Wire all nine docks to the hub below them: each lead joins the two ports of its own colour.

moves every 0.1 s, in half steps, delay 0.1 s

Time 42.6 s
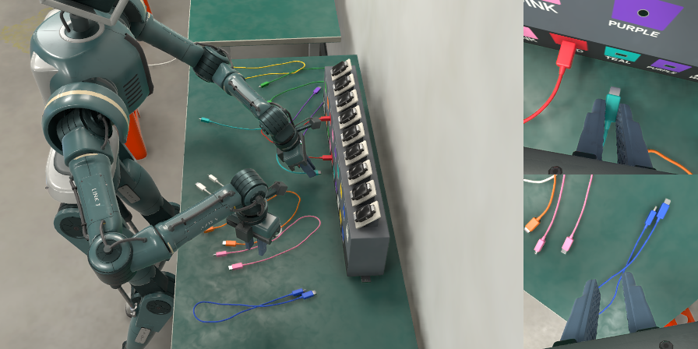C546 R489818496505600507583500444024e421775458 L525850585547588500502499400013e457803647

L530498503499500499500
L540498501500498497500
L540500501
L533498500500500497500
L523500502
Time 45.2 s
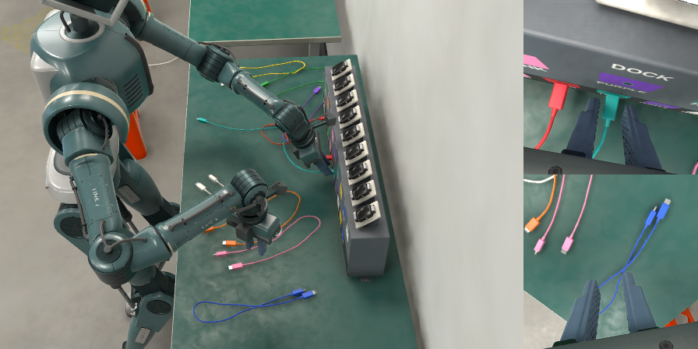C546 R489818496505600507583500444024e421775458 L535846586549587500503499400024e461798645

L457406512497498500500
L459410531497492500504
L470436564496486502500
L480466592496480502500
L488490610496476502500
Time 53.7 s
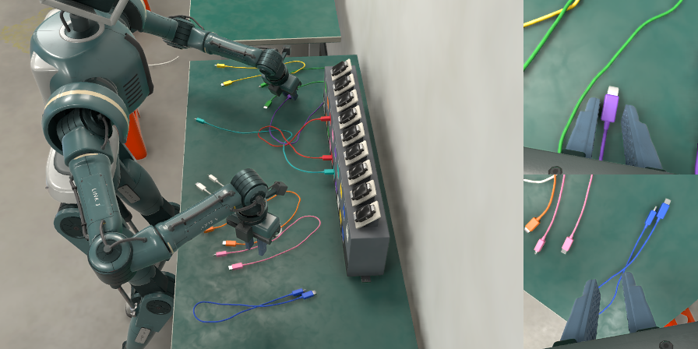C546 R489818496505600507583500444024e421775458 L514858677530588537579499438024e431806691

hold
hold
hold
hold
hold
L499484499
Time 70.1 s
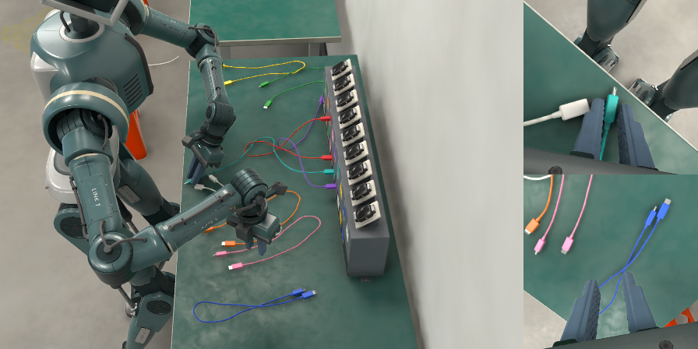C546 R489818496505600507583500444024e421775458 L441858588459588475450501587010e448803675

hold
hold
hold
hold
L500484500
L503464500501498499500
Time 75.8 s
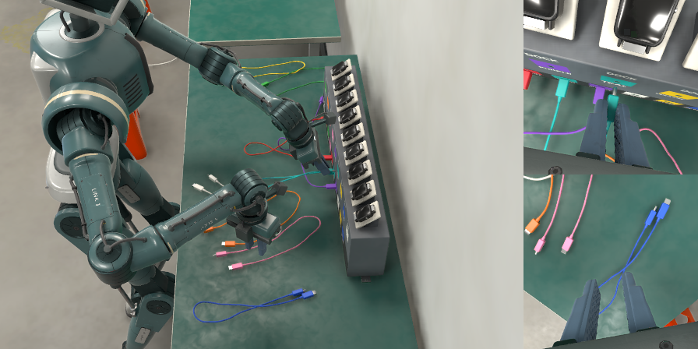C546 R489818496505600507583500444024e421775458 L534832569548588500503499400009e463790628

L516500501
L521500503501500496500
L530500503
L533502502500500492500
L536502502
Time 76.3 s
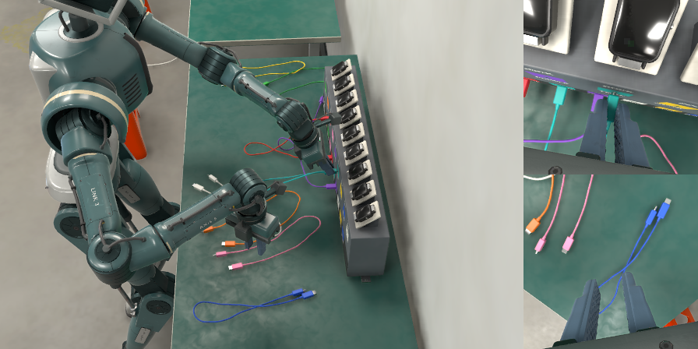C546 R489818496505600507583500444024e421775458 L537832569547588501503499400009e464788626

hold
L530502503
L517500502500500494500
L507500501499500499500
L504500501
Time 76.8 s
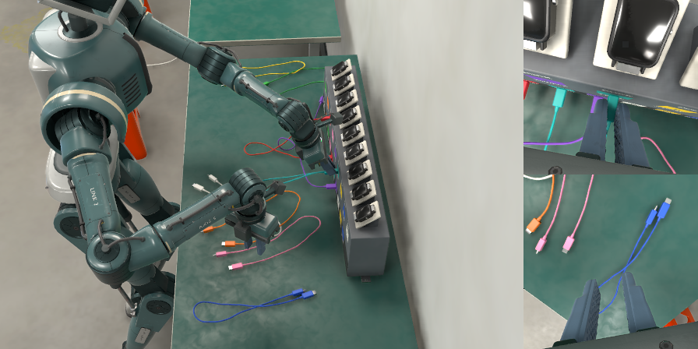C546 R489818496505600507583500444024e421775458 L537832569547588501503499400009e464789626

L504500501
hold
hold
L504500501500500497511
hold
hold
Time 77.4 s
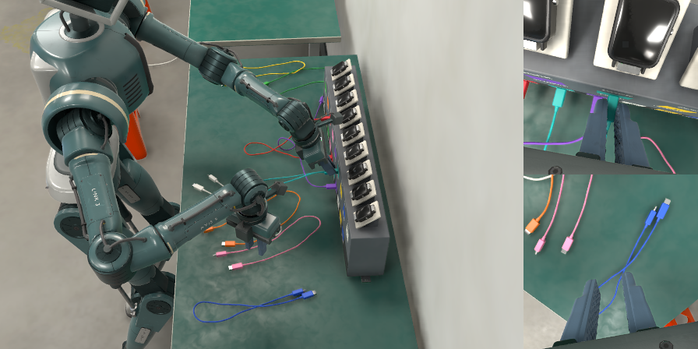C546 R489818496505600507583500444024e421775458 L537832569548588500503499400015e464789627

hold
L496494499
L490480499
L481464512
L474452535e510504555
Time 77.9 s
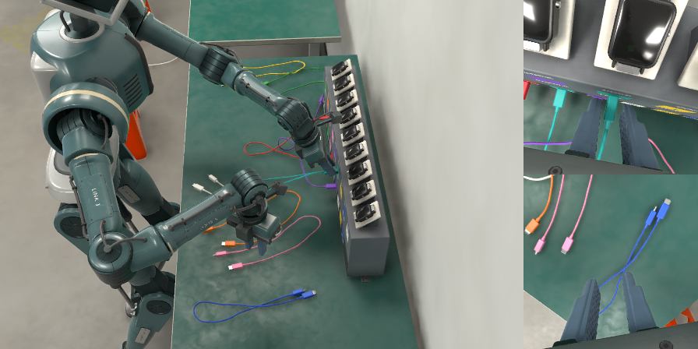C546 R489818496505600507583500444024e421775458 L536829569548588500503499400020e464789629

L475460567500500500480
L485482591501500499500
L494500605501500499500
L497504608500500497500
L497502599500500497500
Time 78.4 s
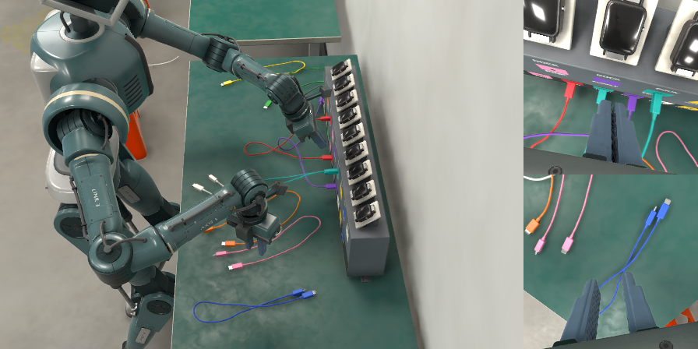C546 R489818496505600507583500444024e421775458 L531823589550587500503499400000e463794652

L497502584
L499502577501500499500e481502566
L498504587503500497500e476500575
L498504601501500496500e469500582
L499504609
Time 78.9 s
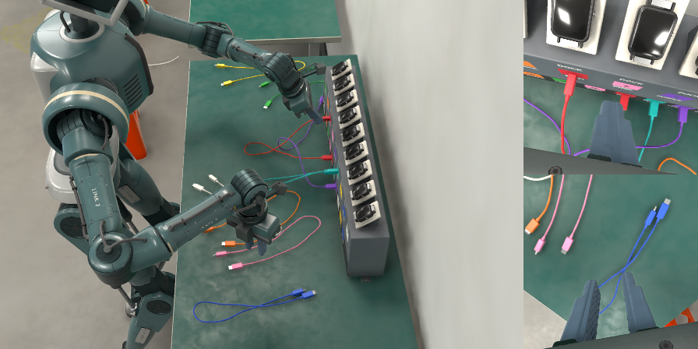C546 R489818496505600507583500444024e421775458 L531824613552585501502500400000e456796672

L499502609500500497500
L500502610500500497500
L503502602500500497500
L505502588500500497500
L507510573500500497500
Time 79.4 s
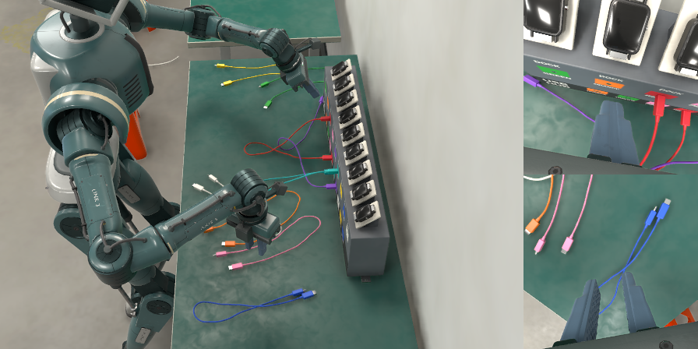C546 R489818496505600507583500444024e421775458 L531824641554584501502499400000e445794690

L508524572500500497500
L506544562500500497500
L502564540e475508516
L501574517
L500576506
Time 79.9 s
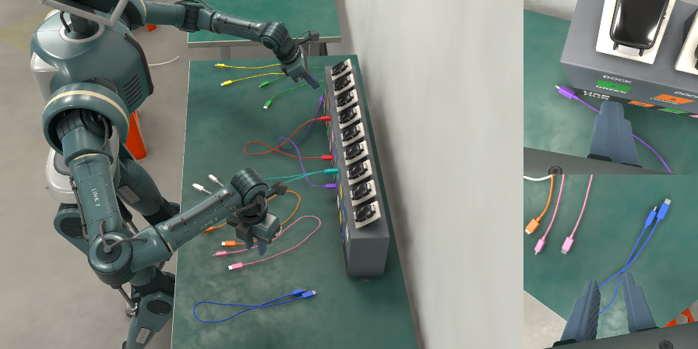C546 R489818496505600507583500444024e421775458 L532835655556583500502499400000e438796695

L500570500
L500554500
L500534500
hold
hold
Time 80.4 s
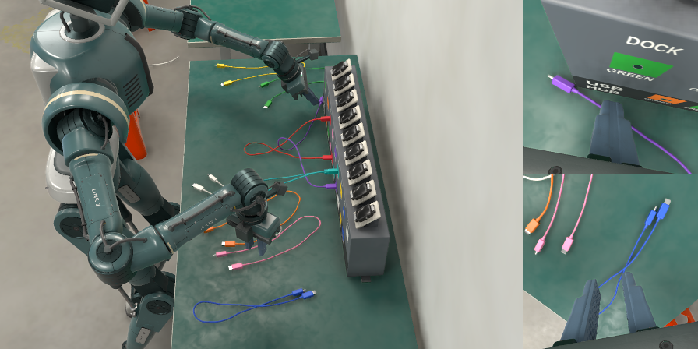C546 R489818496505600507583500444024e421775458 L532849655556583500502499400000e437800693

hold
hold
L505510491
L512520481
L516532474
L516536474
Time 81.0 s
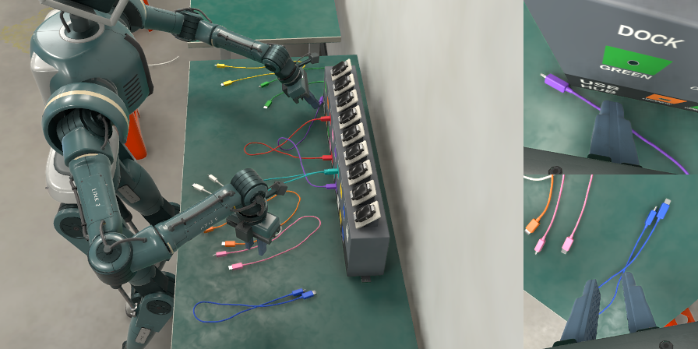C546 R489818496505600507583500444024e421775458 L534851653556583500502499400000e439802689

L512534484
L504526496501500499500
L489514503
L472506507
L457500512
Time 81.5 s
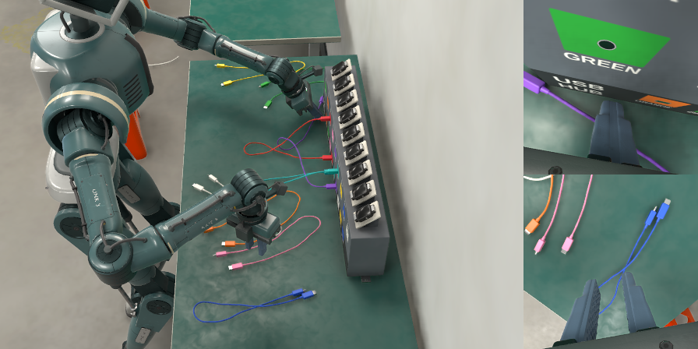C546 R489818496505600507583500444024e421775458 L534858650556583501502500400000e438804688

L448500513
L444500514
L444500514e461488538
L444500514
L447498514
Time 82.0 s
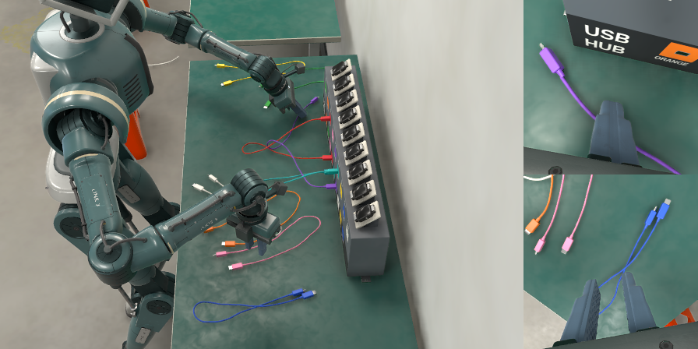C546 R489818496505600507583500444024e421775458 L520858654557582501502500400000e427802697

L465480512499496501500
L488462511499488501521
L501468511500478503500
L502486513500468503500
L504494514500462503500
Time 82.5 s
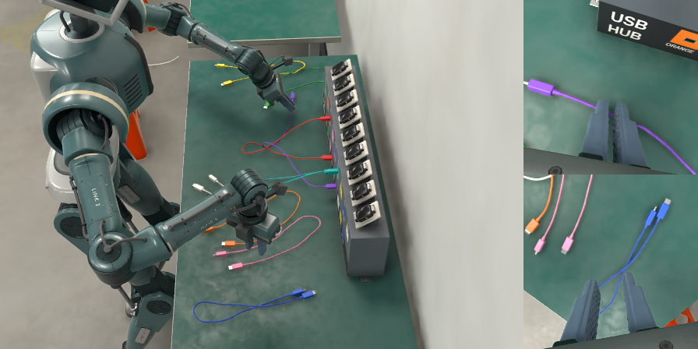C546 R489818496505600507583500444024e421775458 L514852657555583506513499401016e425802699

L505496515500462503500
L505496515500462503500
L504496517499462501500
L502494515497462503500
L502496515499462504500
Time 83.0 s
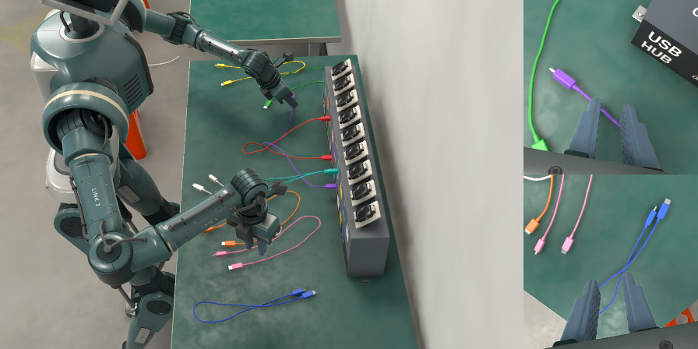C546 R489818496505600507583500444024e421775458 L515851661548585524546499411021e430806692

L504496514500462503500
L505496515499462501500e523504478
L504494514497462503500
L502494515497462503500
L504494514499462501500
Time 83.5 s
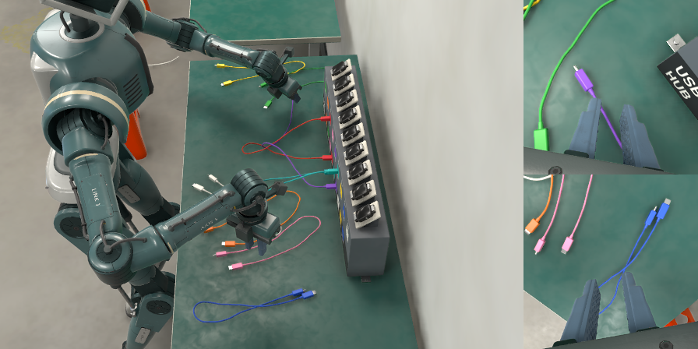C546 R489818496505600507583500444024e421775458 L516850665534587536574499432021e436807686

L502496515499462501500
L504496514499464501500
L504496514497466500500
L502496510497474500500
L499498507499484501500
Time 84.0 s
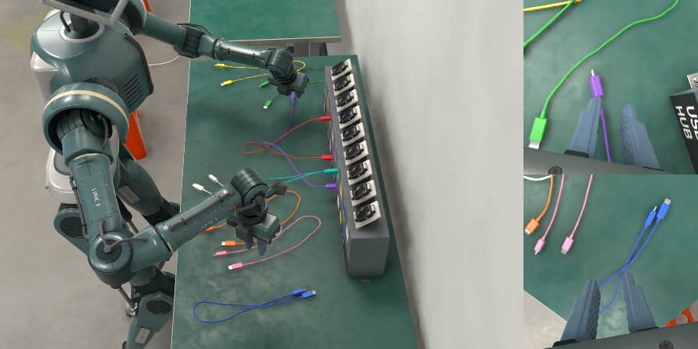C546 R489818496505600507583500444024e421775458 L517849669520588544592499460021e440808680

L500498503500492500500
hold
hold
hold
L499504504500496503500
L499506507502490504500
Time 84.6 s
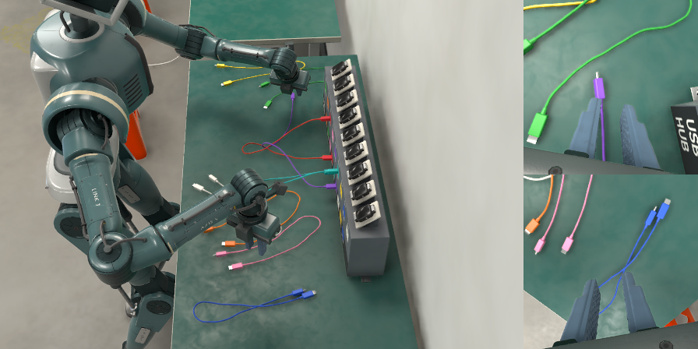C546 R489818496505600507583500444024e421775458 L517849670518588544594499465021e441808679

L496510513502480507500
L495514517500472508500
L496518523500466508500
L496518523502466510500
L495520517500474508500
